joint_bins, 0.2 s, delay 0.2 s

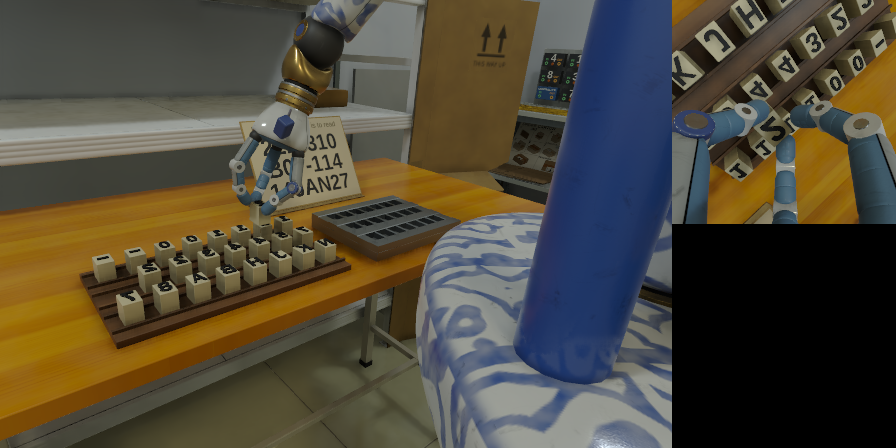R joints -18 45 30 101 6 36 -29, 368 394 99, -23 35 -91, 48 86 21, 24, tips 0 -23 146, 13 7 143, -19 13 146. Torso joints 519. Base. Camera -266 293 315, 93 -3 -37, -2 -100 5

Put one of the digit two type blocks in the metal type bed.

145 132 127 119 125 141 113 16 128 128 128 128 128 128 128 128 128 128 128 128 128
